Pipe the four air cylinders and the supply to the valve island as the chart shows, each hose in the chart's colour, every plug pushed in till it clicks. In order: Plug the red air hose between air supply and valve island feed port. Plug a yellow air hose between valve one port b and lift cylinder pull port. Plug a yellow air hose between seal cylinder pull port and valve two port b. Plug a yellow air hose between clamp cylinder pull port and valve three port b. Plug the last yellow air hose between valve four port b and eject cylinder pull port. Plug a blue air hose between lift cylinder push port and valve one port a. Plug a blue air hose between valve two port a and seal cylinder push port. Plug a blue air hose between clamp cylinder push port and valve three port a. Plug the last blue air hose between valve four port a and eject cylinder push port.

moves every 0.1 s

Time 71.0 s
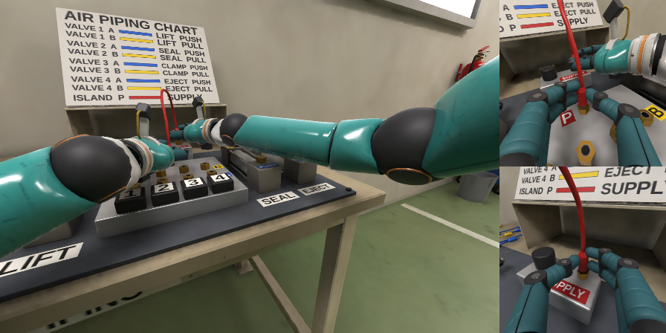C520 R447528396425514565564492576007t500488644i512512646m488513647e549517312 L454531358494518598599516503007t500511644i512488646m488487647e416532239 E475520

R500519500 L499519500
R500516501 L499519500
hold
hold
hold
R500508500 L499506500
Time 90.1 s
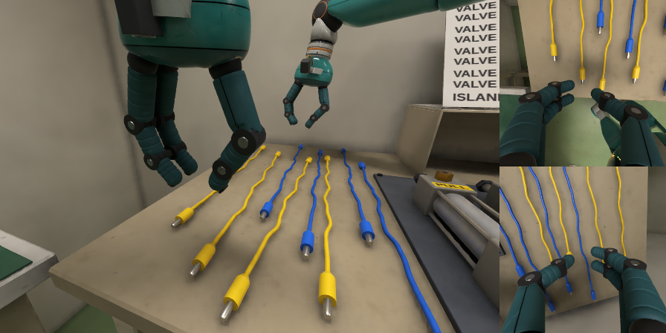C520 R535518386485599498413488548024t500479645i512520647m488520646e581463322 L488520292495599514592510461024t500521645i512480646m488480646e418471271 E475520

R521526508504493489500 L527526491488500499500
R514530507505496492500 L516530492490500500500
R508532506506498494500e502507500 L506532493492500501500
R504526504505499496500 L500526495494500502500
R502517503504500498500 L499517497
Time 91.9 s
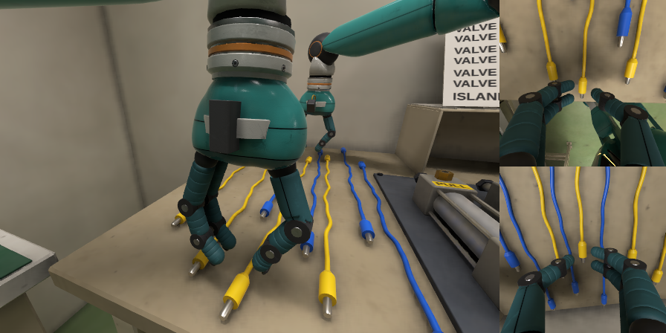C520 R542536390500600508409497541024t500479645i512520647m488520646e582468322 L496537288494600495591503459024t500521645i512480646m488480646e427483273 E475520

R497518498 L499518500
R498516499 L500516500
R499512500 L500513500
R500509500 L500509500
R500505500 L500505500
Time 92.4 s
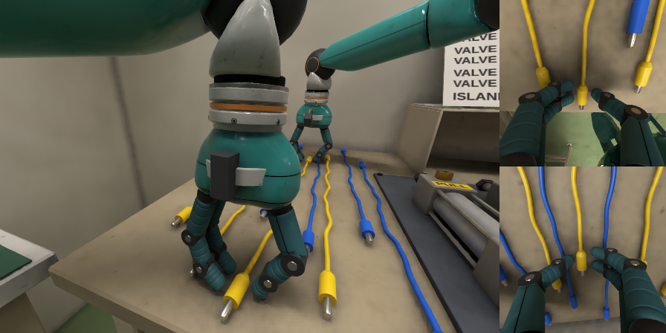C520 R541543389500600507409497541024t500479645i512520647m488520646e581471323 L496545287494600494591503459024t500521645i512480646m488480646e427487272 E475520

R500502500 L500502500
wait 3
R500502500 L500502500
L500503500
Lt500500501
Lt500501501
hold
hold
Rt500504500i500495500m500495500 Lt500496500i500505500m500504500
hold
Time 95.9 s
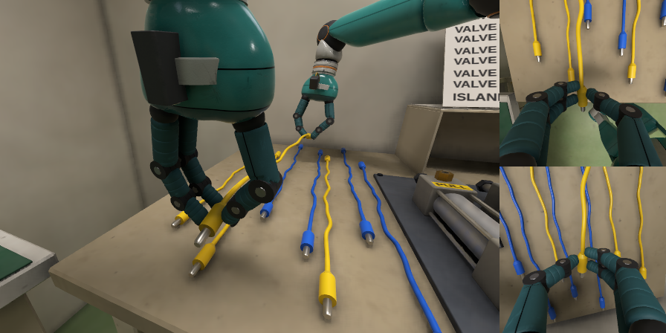C520 R540526388483598491412489547008t500486644i512510646m488512647e577467324 L491526290499598519590509458008t500513644i512489646m488487646e416474271 E475520

R492457497493508514500 L479456509516501502500t500476487i500519491m500521490
R492460496494510514500e507487497 L479459510515501503500t500477488i500518492m500520491e482470491
R493463495495511514500e514488495 L478462511514501503500t500481491i500515494m500516493e483472489
R492464494497511514500 L478464512514500503500e483476488
R491465494497511514500 L478464512514500503500
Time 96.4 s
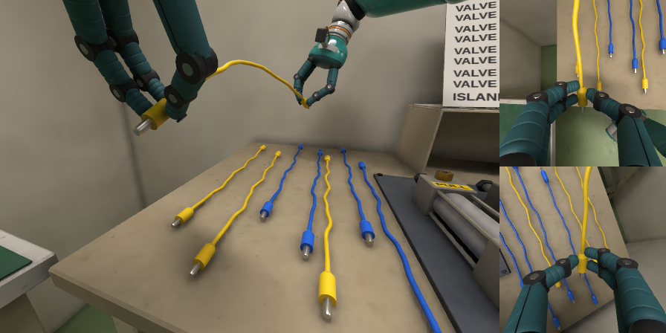C520 R535503386456589486427473562008t500486644i512510646m488512647e582460322 L479504296496589546589524461008t500513644i512489646m488487646e406460265 E475520

R491465494497511514500 L478465511513500503500
R492467494497510513500 L479467511513500503500
R493469494497509512500 L481469511512500503500
R494477496497507510500 L486477508509500502500
R496485497498505507500 L491485505506500501500
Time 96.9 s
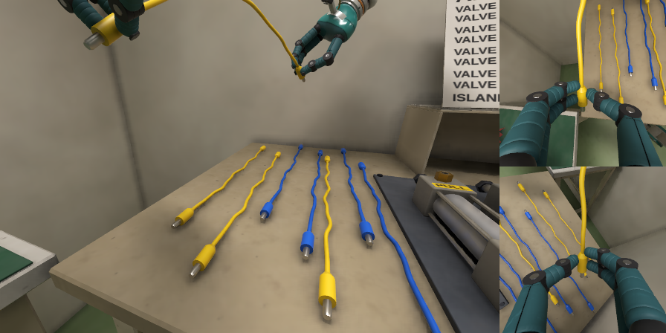C520 R530485382434574493448461577008t500486644i512510646m488512647e591458318 L468485303492575566587538468008t500513644i512489646m488487646e399452258 E475520

R498493499 L495493502503500501500
L498498501
hold
hold
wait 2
B499500498
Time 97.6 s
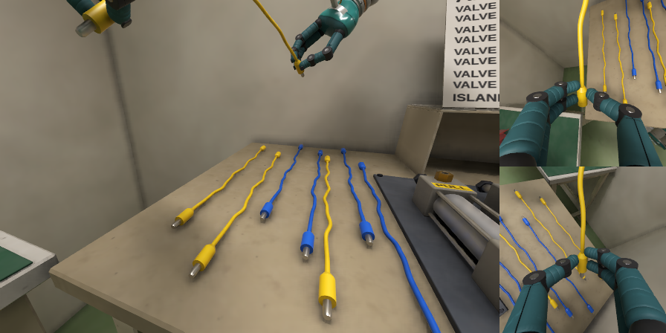C520 R529483382431572493451461578008t500486644i512510646m488512647e592458317 L467483304491573568587539469008t500513644i512489646m488487646e398451258 E475520

B496500491
B492500480
B487501470
B483501460
B480502452
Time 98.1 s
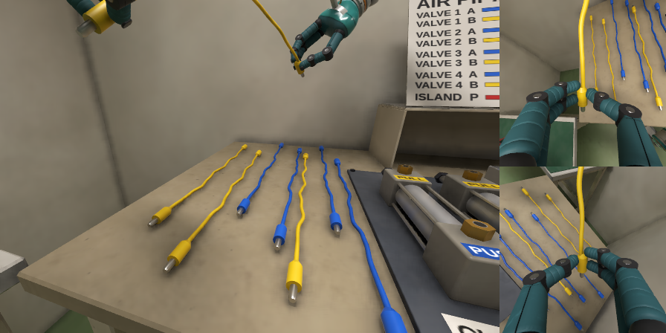C520 R529483382431572493451461578008t500486644i512510646m488512647e592458317 L467483304491573568587539469008t500513644i512489646m488487646e398451257 E475520

B477502444
B474502437
B471503430
B469503425
B468503422
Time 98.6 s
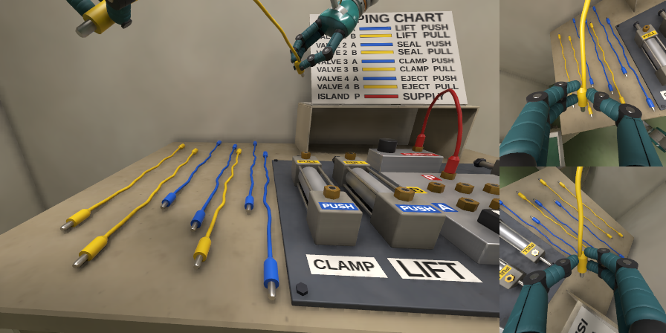C520 R529483382431572493451461578008t500486644i512510646m488512647e596458313 L467483304491573568587539469008t500513644i512489646m488487646e400451259 E475520

B467504420
L500500500 B466504419
B467504420
B468504422
B469503425
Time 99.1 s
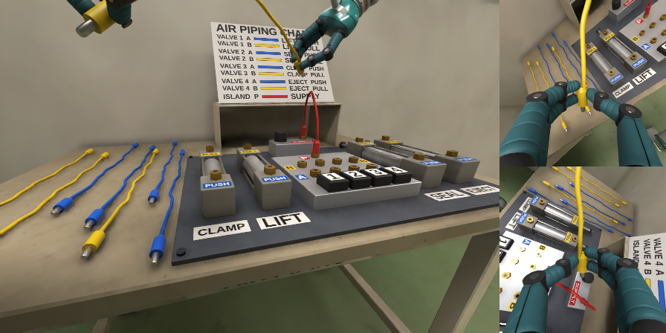C520 R529483382431572494451460578008t500486644i512510646m488512647e592458317 L467483304491573568587539469008t500513644i512489646m488487646e398451258 E475520

B471503430
B474502435
B477502443
B480502451
B483501460
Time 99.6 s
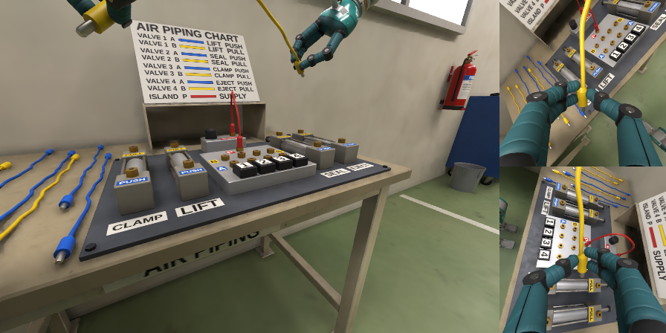C520 R529483382431572494451460578008t500486644i512510646m488512647e592458317 L467483304491573568587539469008t500513644i512489646m488487646e398451258 E475520

B487501469
B491500478
B496500489
hold
hold
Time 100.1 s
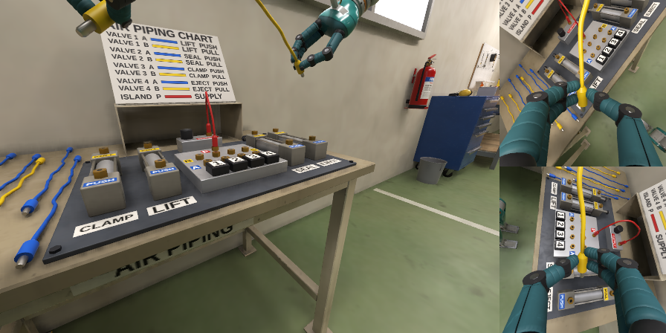C520 R529483382431572494451461578008t500486644i512510646m488512647e592458317 L467483304491573568587539469008t500513644i512489646m488487646e398451258 E475520

hold
hold
R500500499 L500500500
R495500499500502501500 L495500503501499500500
R489500497499505503500 L490500507503499499500
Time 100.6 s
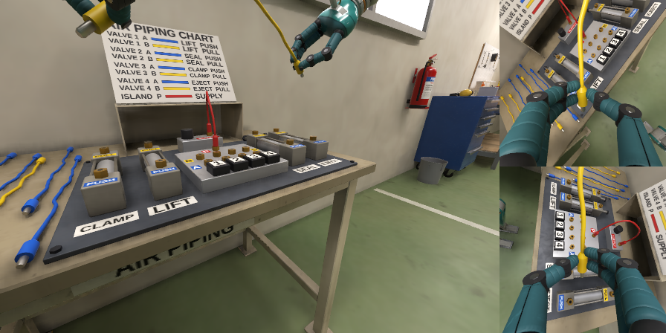C520 R528483382431572494452460578008t500486644i512510646m488512647e592458317 L466483304491572568587540470008t500513644i512489646m488487646e397452257 E475520

R480500493499509506500 L482500512506498499500
R472500490499512508500 L475500517508497498500
R468500489499514509500t500521490i500483493m500482492 L471501520508496498500
R465501488498515510500t500524488i500481491m500480490 L469501522509496498500
R464501488498515511500t500526486i500479490m500478489 L467501522510496498500e480509478
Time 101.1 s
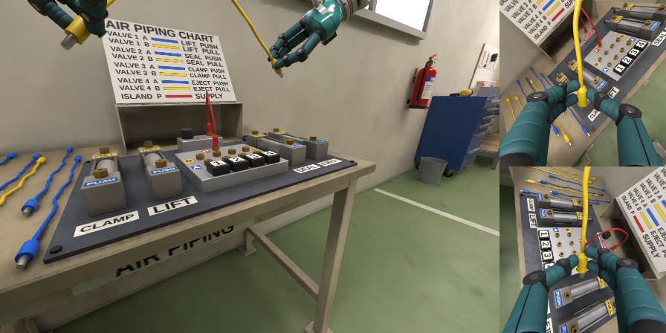C520 R513483378422562509476457587008t500486644i512510646m488512647e601460312 L453483314489563577590540480008t500513644i512489646m488487646e388457249 E475520

R464501488499515511500t500527484i500478488m500476488 L467500522510496498500
R465501488499516510500t500527485i500478489 L468500522510495498500
R465501488498516510500e500493499 L469501522510495498500
R467500490498514510500t500525487i500480490m500478490e497491501 L471501520509496498500
R470500490499513509500t500526486i500479490m500478489 L473500518508497498500
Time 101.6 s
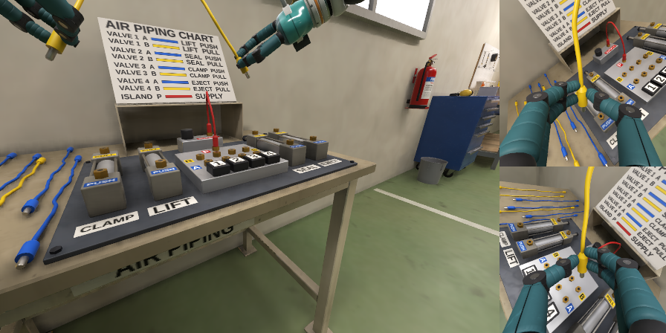C520 R494483373418548531510458590007t500487644i512510646m488512647e602457310 L436483326485549586592539494008t500513644i512489646m488487646e380463239 E475520

R472501490499512508500t500525487i500480490 L476500517507497498500
R476499491499510507500t500526486i500479490 L480499515507497499500
R479501492498508506500t500521490i500483492m500482492 L482502513506498499500e497506493
R479503493498508506500t500519491i500484493m500483493e490517510 L483502514506497498500e497506494
R480507493498511507500e489533511 L487506519507497497500e501511502
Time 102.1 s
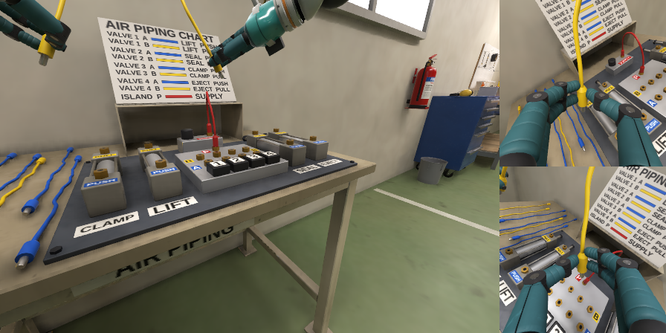C520 R482484369419539544529462588008t500486644i512510646m488512647e597458314 L425484333482540590593536503008t500513644i512489646m488487646e377468235 E475520

R482515493497514509500e488545511 L492513526507496496500
R489520494496515510500m500483492e489548507 L502518533508495494500
R496526495495516511500e490548503 L514523538508495492500t500480490i500516493m500518493
R500533495494516510500 L521529539507495492500t500477488i500518491m500520491e531547531
R501535495494515510500t500522489i500482491m500481491 L522530539507495492500t500475486i500520490m500522490e539560528
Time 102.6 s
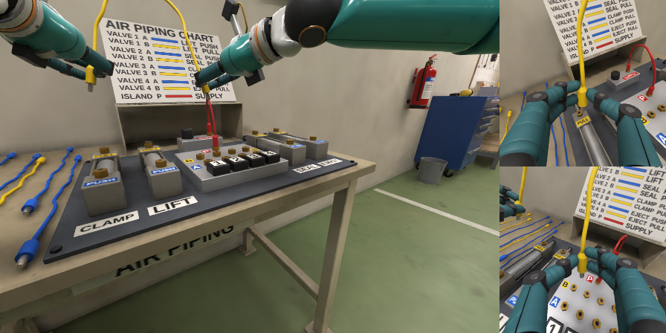C520 R476497365428530563559477578008t500486644i512510646m488512647e592482317 L428494352478530593596523516008t500512644i512489646m488487646e386483246 E475520

R499533496495513510500t500519491i500484493m500483493 L520529538508495492500t500473485i500522489m500523489e544561521
R497534498496511510500t500521490i500483492m500482492e486561486 L517531536508496493500e546558515
R494531504500508509500e483566480 L510530530508497496500e542550507
R492532509503505507500e481562475 L504531525508498499500e537543500
R490527512505503506500t500523488i500481491m500480491e481551475 L499528521508499501500e533536497
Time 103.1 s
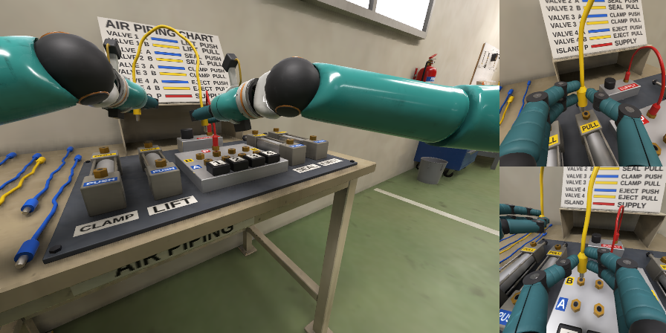C520 R474513365435522573573491568008t500486644i512510646m488512647e584513309 L434508369474521594596511524007t500512644i512489646m488487646e408511253 E475520

R489525513505501505500t500521490i500483492m500482492e482539478 L497526518508500501500e530530495
R491520510504500504500 L497521513506500501500e523522496
R494513506503500503500t500519491i500484493m500483493 L498513508504500501500e516513497
R497506503 L499506503t500475486i500520490m500522490e509506498
R499502501e496505496 L500502501t500481490i500516493m500518492e503502499
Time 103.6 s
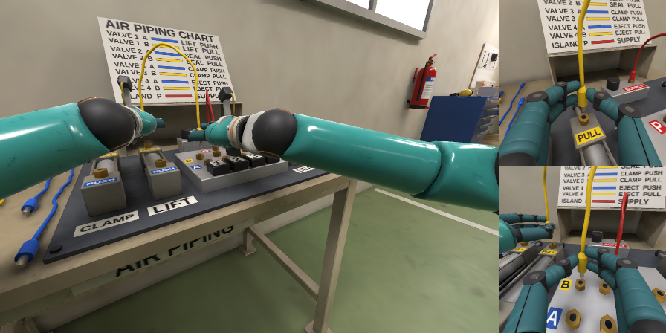C520 R470523371435513575575492566008t500486644i512510646m488512647e578525301 L433518376474510596596510525007t500512644i512489646m488487646e419521252 E475520

Lt500481491i500515493m500517493
hold
Lt500481491
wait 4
R499500500 L499500500
hold
hold
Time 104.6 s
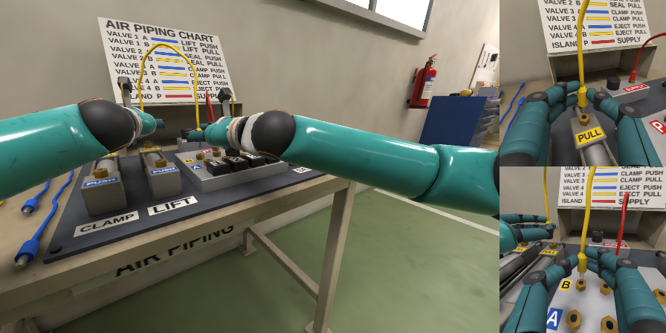C520 R469523371435512575575492566008t500486644i512510646m488512647e577526301 L433518376474510596596510526008t500512644i512488646m488487647e419521252 E475520

hold
R499505501501500500500 L500505501499500500500
R498510501502501500500 L500509502e506504499
R498512500 L501511501499500500500e509507498
R498510500501500501500 L500510500499500500500e509507497
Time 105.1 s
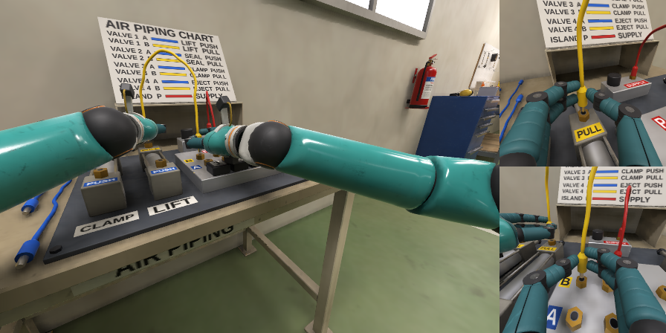C520 R469527371435511576575491565008t500486644i512510646m488512647e576529298 L433522377474511596596510525008t500512644i512488646m488487647e421522251 E475520

R500509500 L500509500e506505498
R500507500 L500507500
R500504500 L500504500
Lt500480490i500516493m500518492
Rt500522489i500482492m500481491 Lt500477487i500519491m500521490
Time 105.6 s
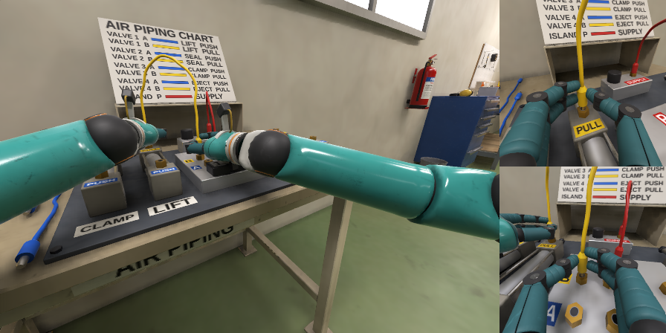C520 R469529371435510575575491566008t500486644i512510646m488512647e575531297 L433524377474511596596510525008t500512644i512488646m488487647e423524251 E475520

Rt500525487i500480490m500478490 Lt500474485i500521490m500523489
R500502500499500499500t500527484i500478488m500476488 L499503500t500473484i500522489m500524488
R500505500498500498500 L499505500498500500500
R500508500496500496500 L499508499497500500500
R500511500494500494500t500527485i500478489 L499512499497500499500
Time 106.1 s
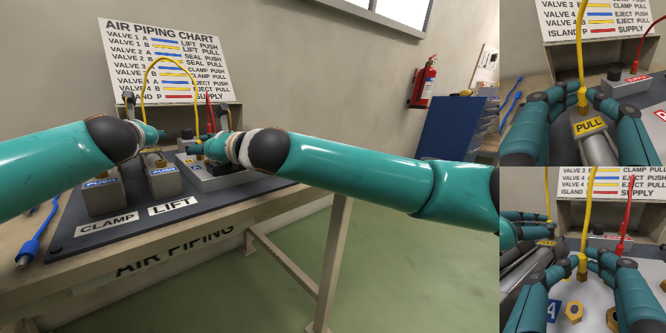C520 R468531371436515575575491566007t500487644i512510646m488512647e575530298 L433525377474513596596511525007t500512644i512489646m488487647e423524251 E475520

R500513500493500494500 L499514500496500499500
R500517500495500495500 L499517500
R500520500 L499519500
R501519500497500498500 L499516501
R500516501
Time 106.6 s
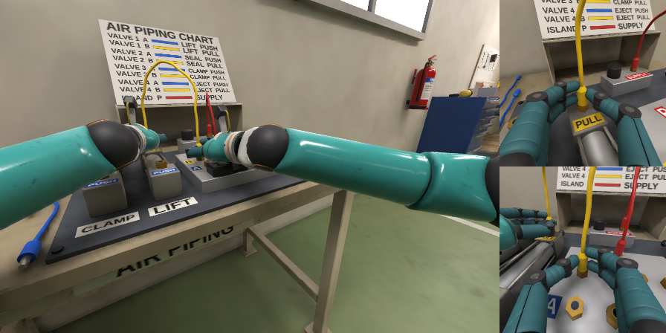C520 R468532371436519574574490566007t500487644i512511646m488512647e575528301 L433527377474514596596511524007t500512644i512488646m488487647e423524251 E475520

hold
hold
R500511501e502496504 L499511500
R500506501 L499506500
R500502501 L499502501
R500498500 L499498500
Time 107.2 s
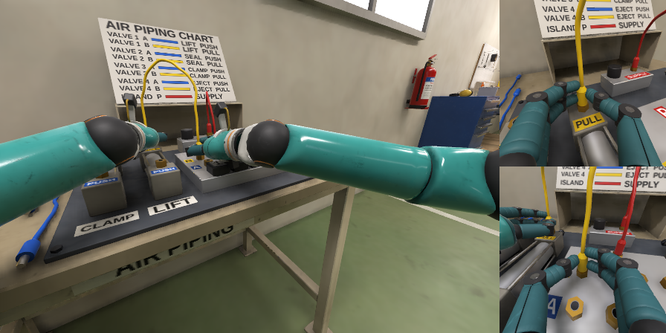C520 R469532371436521574574490566007t500487644i512510646m488512647e576526302 L433526377474515595596511524007t500512644i512488646m488487647e423524251 E475520

R500498500 L500498500
L500498500
R500498500t500522489i500482492m500480491 Lt500479489i500518492m500520491
Rt500520490i500483492m500481491 Lt500480490i500516493m500518492
Rt500521489 Lt500479489i500517492m500519491
Rt500515493i500489495m500487494 Lt500486493i500511495m500513494
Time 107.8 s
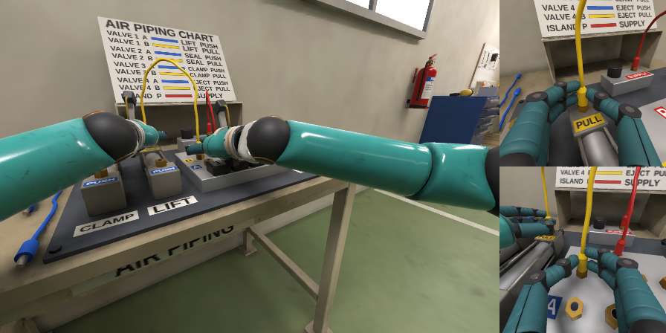C520 R469531371437522574574491566008t500487644i512510646m488512647e576525302 L433526377474516595596511524008t500512644i512488646m488487647e423524251 E475520

Rt500503499i500500499m500498498 Lt500498499i500500499m500502498
Rt500494501i500509501m500506500 Lt500508501i500493501m500495500
Rt500492501i500510501m500507500 Lt500509501i500492501m500494500
Rt500492501i500509501m500507500 L500501500t500509501i500492501m500494500
Rt500496500i500504500 Lt500504501i500496500
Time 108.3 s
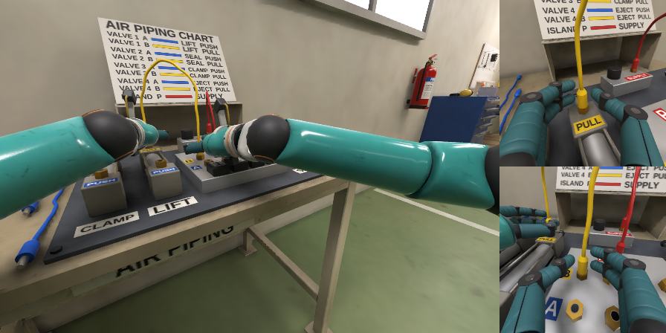C520 R469530371436522574574490566022t500480645i512519647m488519647e576525303 L433525377474516595596511524022t500521645i512481647m488481647e423524251 E475520

Rt500499500i500501500m500501500 Lt500501500m500499500
Lt500499500
R500502500
R500502500
L500502500
R501501499 L500501498
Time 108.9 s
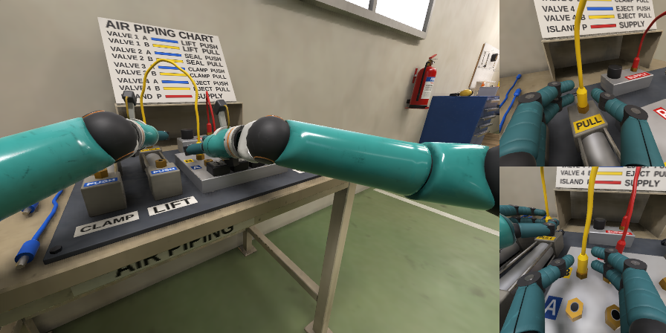C520 R469531371437522574574490566025t500479645i512520647m488520647e576525302 L433526377474516595596511524024t500521645i512480646m488480647e423524251 E475520

R505499495 L502499493
R509495491 L503496487e493504493
R513491486 L505492481e490506490
R517487483 L505487477e490507488
R519479480 L506479473e489506488
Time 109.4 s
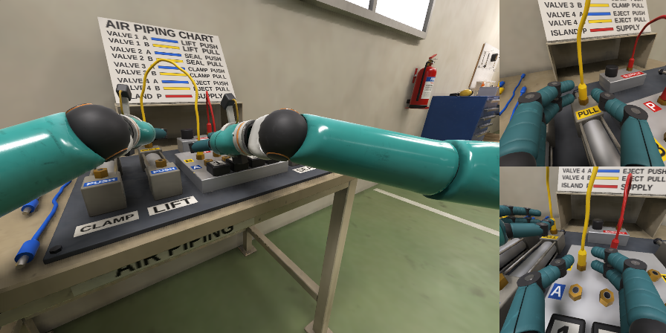C520 R474528365437522574574491566025t500479645i512520647m488520647e583524301 L435523369474517595596511524024t500521645i512480646m488480647e419526246 E475520

R519471479 L506471471e487503490
R515466484501497497500 L500466470498501502500e482497491
R509464492503493495500 L493464469496502504500e476491492
R501461501504489492500 L485462468494503506500e468484493
R495462507505486490500 L479463467492504508500e462478492
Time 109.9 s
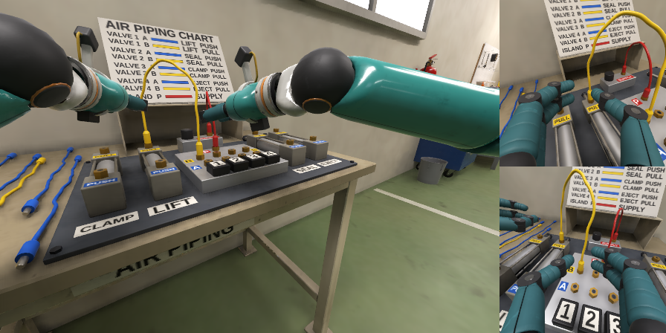C520 R480509359432524569567483572024t500479645i512520647m488520647e593508307 L434505352476520595596517521024t500521645i512480646m488480647e407524241 E475520

R493460510506485489500 L476463467491505509500e462473492
R493460510506485489500 L476462467491505509500e463469491
R494461510506486489500 L477462467491504509500e465467490
R494460511505486490500 L477462467491504509500e467464490
R494460511505485489500 L477463467491505509500
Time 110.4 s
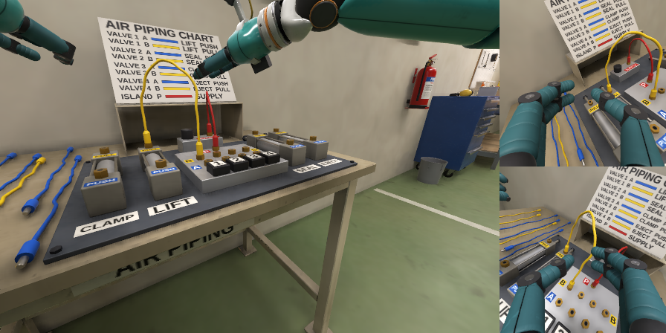C520 R477488364421532552541464584024t500479645i512520647m488520647e595477316 L421485334480532593593536508024t500521645i512480646m488480647e388507236 E475520

R494461511505485489500 L477463467491505508500
R494459511506486490500 L477462467491505508500
R494461510506486490500 L478464468491504508500
R494469507505488491500 L482471474493504507500
R495478505503491494500 L488480482495503505500
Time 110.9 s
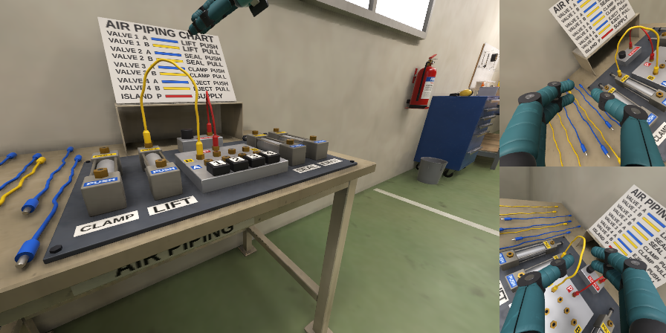C520 R474467369417543536511450586024t500479645i512520647m488520647e589459319 L410467317482543589587549494024t500521645i512480646m488480647e376489228 E475520

R497488503 L493490491
L498496497
L500500500499500500500
hold
hold
